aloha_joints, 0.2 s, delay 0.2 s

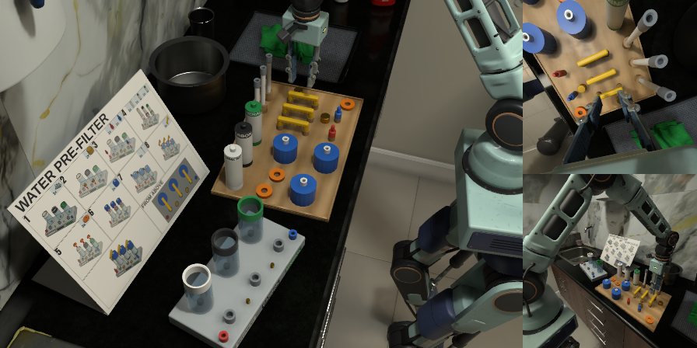R joints 30 36 -5 94 4 50 -111, 471 -290 111, 0 0 -100, 97 -26 0, 38. Torso joints 407. Base. Camera 370 883 1082, 11 -65 -75, -98 -17 0
[0.520, 0.634, -0.083, 1.642, 0.062, 0.871, -1.939, 0.27, 0.407, 0.000, 0.000, 0.000]

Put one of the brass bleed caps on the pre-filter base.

[0.609, 0.763, -0.046, 1.527, 0.033, 0.850, -2.117, 0.27, 0.407, 0.000, 0.000, 0.000]
